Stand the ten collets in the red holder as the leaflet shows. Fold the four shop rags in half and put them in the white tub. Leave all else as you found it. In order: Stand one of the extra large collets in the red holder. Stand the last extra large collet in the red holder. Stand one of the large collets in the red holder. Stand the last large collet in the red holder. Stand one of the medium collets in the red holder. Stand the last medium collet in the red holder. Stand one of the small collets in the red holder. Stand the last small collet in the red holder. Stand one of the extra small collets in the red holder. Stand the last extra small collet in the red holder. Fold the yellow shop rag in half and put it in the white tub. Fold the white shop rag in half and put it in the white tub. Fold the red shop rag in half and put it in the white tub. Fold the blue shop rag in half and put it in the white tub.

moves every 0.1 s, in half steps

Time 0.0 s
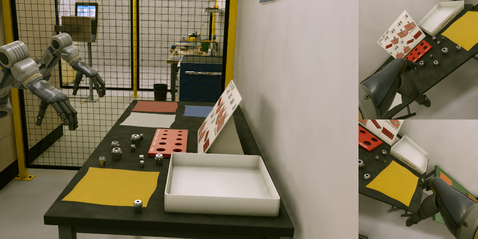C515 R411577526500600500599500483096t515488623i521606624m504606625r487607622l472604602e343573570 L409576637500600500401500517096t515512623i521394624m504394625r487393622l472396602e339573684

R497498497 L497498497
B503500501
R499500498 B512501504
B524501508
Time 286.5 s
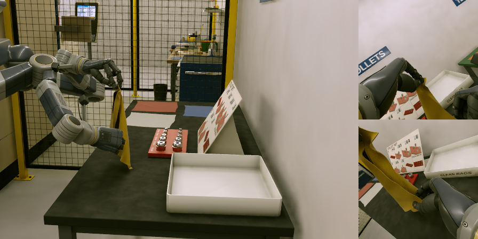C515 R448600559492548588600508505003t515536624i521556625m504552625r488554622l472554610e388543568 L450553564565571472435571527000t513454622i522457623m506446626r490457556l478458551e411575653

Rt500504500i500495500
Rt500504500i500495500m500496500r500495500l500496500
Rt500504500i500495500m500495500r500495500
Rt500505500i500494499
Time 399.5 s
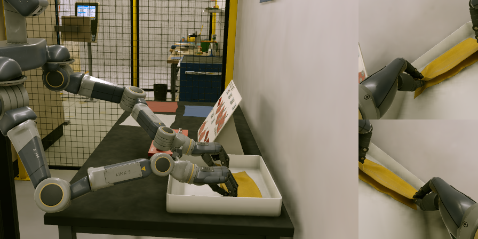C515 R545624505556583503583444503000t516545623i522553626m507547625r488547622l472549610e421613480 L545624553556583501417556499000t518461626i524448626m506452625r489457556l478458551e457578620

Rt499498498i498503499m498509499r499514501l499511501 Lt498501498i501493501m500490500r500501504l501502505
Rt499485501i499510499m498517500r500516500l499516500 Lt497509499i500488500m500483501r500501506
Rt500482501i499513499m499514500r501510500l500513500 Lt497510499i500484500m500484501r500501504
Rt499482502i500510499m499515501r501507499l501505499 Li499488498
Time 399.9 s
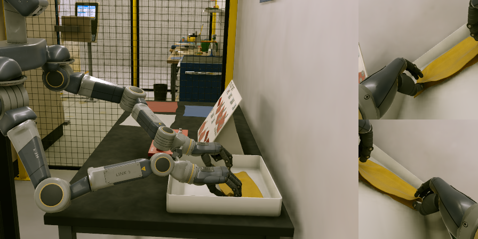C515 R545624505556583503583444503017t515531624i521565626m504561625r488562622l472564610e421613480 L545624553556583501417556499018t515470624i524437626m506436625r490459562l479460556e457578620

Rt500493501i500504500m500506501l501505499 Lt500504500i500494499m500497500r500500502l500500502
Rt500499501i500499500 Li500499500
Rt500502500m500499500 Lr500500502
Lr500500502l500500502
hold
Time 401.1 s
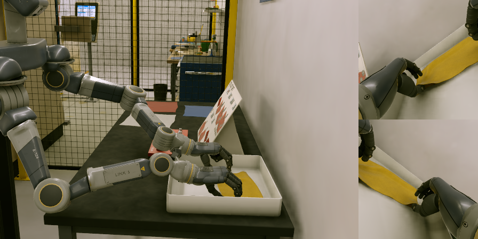C515 R544624505556583503583444503022t515528624i521565626m504565625r488565621l473568609e420614480 L544624553556583501417556499023t515472624i524434626m506434625r490460566l479461560e457577620

R473496501 L472494503
R466494501 L466494503
R466490503 L466490503
R470484502 L470484504
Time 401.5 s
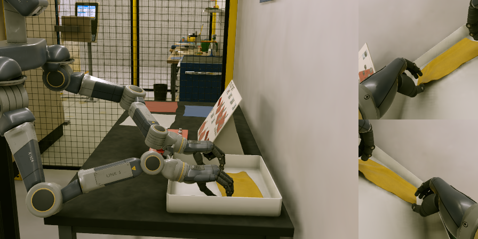C515 R537622505556583503583444503022t515528624i521565626m504565625r488565621l473568609e415617480 L537622553556583501417556499023t515472624i524434626m506434625r490460566l479461560e457577624

R477476502499500502500 L479476502
R483470502499500504500 L487470503501500504500e504482509
R487466501500502508500 L491466504502500509500e506474508
R490466499501502513500e526478482 L493464502501502513500e506472508
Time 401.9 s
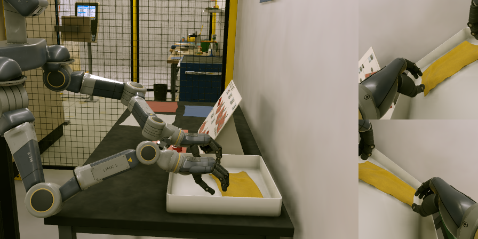C515 R534616505552585502585448502022t515528624i521565626m504565625r488565621l473568609e415616479 L535616554552585501415552499023t515472624i524434626m506434625r490460566l479461560e457574626

R492464500500502515500e530474481 L493464502498502514500e504474507
R492464500499504512500e532474488 L493464504499502512500e504474507
R491464502499504512500 L493464504501502513500
R491464502500502515500 L493464504500502515500
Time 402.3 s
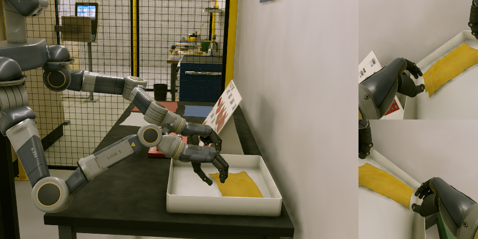C515 R532609505543590500590457500022t515528624i521565626m504565625r488565621l473568609e421611476 L533609554543590500410543500023t515472624i524434626m506434625r490460566l479461560e458568628

R491462502500502515500 L493464502500502515500
R491464502501504513500 L495464503501502513500
R492464500501504513500 L495466503501502513500
R492464500498502514500 L493466504501502513500
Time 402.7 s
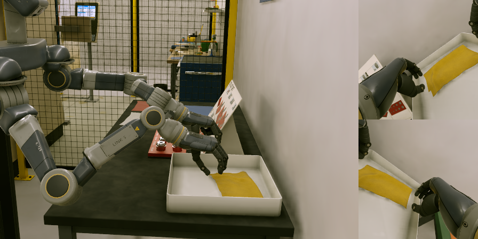C515 R530602505535594500594465498022t515528624i521565626m504565625r488565621l473568609e428605475 L532602555535594500406535502023t515472624i524434626m506434625r490460566l479461560e459563629

R491464502498502514500 L493464504501502513500e501474502
R492466500501504513500 L495464505499502512500e502472501
R492468500501504513500 L495468503499502512500
R493472502499502510500 L493472502501502513500
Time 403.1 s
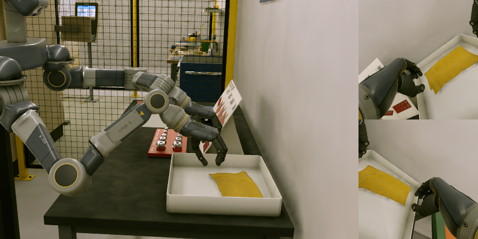C515 R528595505524597499597476496022t515528624i521565626m504565625r488565621l473568609e434598474 L531595555525597499403525503023t515472624i524434626m506434625r490460566l479461560e459558629

R494478500500502508500 L495478503500502508500
R494484498500502506500 L496484501500502506500
R496490501
hold
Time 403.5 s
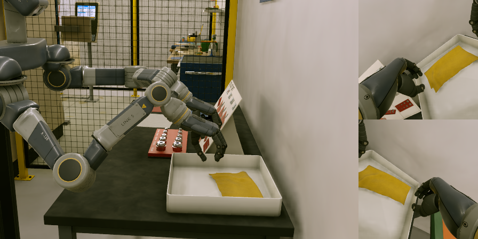C515 R528592504521598499598479495022t515528624i521565626m504565625r488565621l473568609e437594474 L530592555520598499402520505023t515472624i524434626m506434625r490460566l479461560e459556629

L498498501
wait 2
Lt500504501i500494501m500498501r500500501
Lt499516502i500481502m500488502r500502512l500501504
Lt500530501i498470501m499475503r499492537l501500525
Lt500533498i497470498m498471501r496456553l497477545
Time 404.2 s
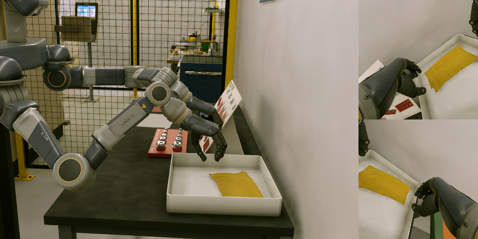C515 R528592505521598499598479495022t515528624i521565626m504565625r488565621l473568609e437594475 L530592556521598499402521505053t514487627i524416628m506422627r490462581l480463568e459556629

Lt501525496i497480497m498473498r498432541l491443540
Li499489497m498482497r499443517l492440518
Lm499490498r501477501l495460498
Lr500492498l500484494
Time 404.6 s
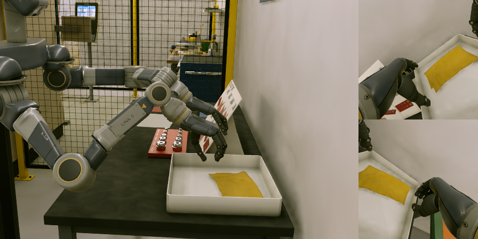C515 R528592505521598499598479495022t515528624i521565626m504565625r488565621l473568609e437594475 L530592556521598499402521505096t515511623i521395624m504395625r488397622l471403606e459556629

Lr500496499l501492496
hold
hold
B492502500
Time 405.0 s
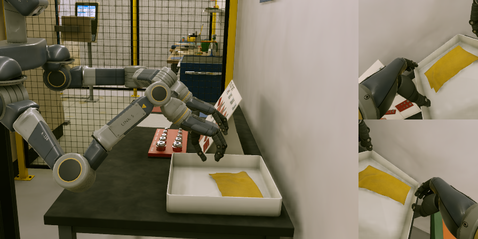C515 R528592505521598499598479495022t515528624i521565626m504565625r488565621l473568609e437594475 L530592556521598499402521505096t515512623i521394624m504394625r488393622l472396602e459556629

B479505500
B464509500
B453512500
B448513500
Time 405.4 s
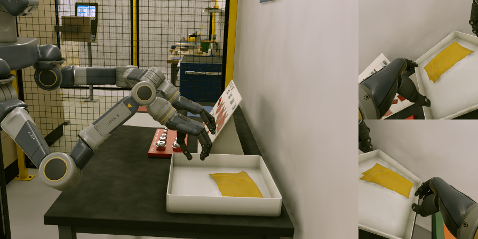C515 R514592508521598499598479495022t515528624i521565626m504565625r488565621l473568609e423594478 L516592559520598500402520505096t515512623i521394624m504394625r488393621l472396602e445556633

B449513500
B456511500
B468508500
B484504500
